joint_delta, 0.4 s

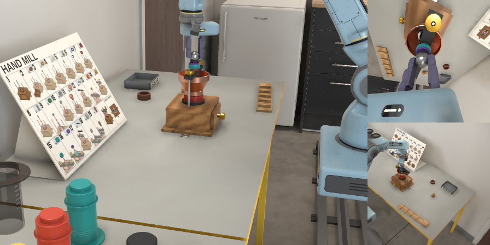R joints 9 25 13 93 -27 73 43, 571 4 980, 0 0 -100, 84 54 0, 24. Torso joints 427. Base. Camera 230 1431 1312, 23 -91 -35, -97 -25 2

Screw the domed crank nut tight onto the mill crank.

R495502495497497507514510 B500500500
